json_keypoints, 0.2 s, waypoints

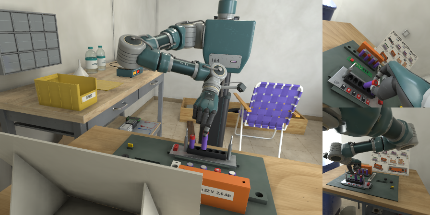R 423 -9 920, 23 -8 -97, 97 0 23, 5, tips 15 33 124, 16 60 125, 7 45 63, -10 43 56, -22 42 51. Base. Camera 1101 28 1250, -90 -26 -35, -29 96 4
{"arm": {"points": [395.4, 0.2, 1036.8, 410.4, -9.4, 917.4, 434.7, -9.4, 923.1], "thumb": [15.5, 32.6, 123.7], "index": [15.9, 59.8, 125.2], "middle": [6.9, 45.2, 63.1], "ring": [-10.5, 42.8, 56.1], "little": [-22.0, 42.2, 50.9]}, "base": [0.0, 0.0, 0.000]}

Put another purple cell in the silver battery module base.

{"arm": {"points": [394.1, 0.4, 1034.6, 411.5, -9.2, 915.9, 431.0, -9.2, 920.4], "thumb": [17.6, 49.2, 117.9], "index": [18.5, 43.6, 119.0], "middle": [6.8, 45.2, 63.0], "ring": [-10.3, 42.7, 56.0], "little": [-21.6, 42.2, 50.8]}, "base": [0.0, -0.2, 0.000]}
